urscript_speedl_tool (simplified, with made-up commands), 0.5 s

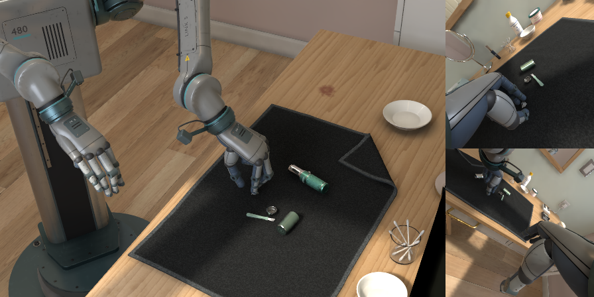R -288 860 998, 0 100 0, 79 0 -61, 93, tips 15 -10 122, 21 103 119, 4 105 123, -13 105 119, -28 101 98. L 5 931 1028, 1 100 0, -91 0 40, 17, tips 15 -31 122, 23 -63 123, 6 -64 123, -9 -31 79, -18 -32 70. Camera 961, -3 63 78, 100 5 0

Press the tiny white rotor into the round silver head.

right: speedl(in_tool([0.000, 0.000, 0.000, 0.00, 0.00, 0.00]), a=5)
right: rq_move(0)
right: set_thumb([0.000, 0.000, 0.000])
right: set_index([0.000, 0.000, 0.000])
right: set_middle([0.000, 0.000, 0.000])
right: set_ring([0.000, 0.000, 0.000])
right: set_little([0.000, 0.000, 0.000])
left: speedl(in_tool([-0.006, -0.008, 0.014, 0.00, 0.00, 0.00]), a=5)
left: rq_move(208)
left: set_thumb([0.000, 0.000, 0.000])
left: set_index([0.000, 0.000, 0.000])
left: set_middle([0.000, 0.000, 0.000])
left: set_ring([0.000, 0.000, 0.000])
left: set_little([0.000, 0.000, 0.000])
